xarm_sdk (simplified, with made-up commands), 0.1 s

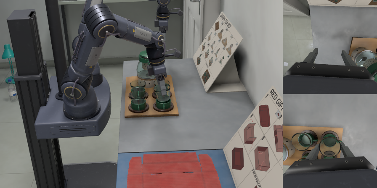R 408 -132 108, 15 1 -99, 8 -100 0, 70. L 463 318 152, 0 0 -100, -9 -100 1, 80. Base. Camera 264 -1587 871, 3 88 -48, 100 -6 -3
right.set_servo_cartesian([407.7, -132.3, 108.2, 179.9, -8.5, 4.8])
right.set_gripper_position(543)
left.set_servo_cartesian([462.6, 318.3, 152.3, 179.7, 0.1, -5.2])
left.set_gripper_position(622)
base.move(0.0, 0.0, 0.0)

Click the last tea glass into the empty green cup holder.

right.set_servo_cartesian([406.9, -132.2, 100.2, 179.9, -8.4, 4.8])
right.set_gripper_position(465)
left.set_servo_cartesian([462.6, 318.5, 152.2, 179.8, 0.1, -5.2])
base.move(0.1, -0.1, 0.0)
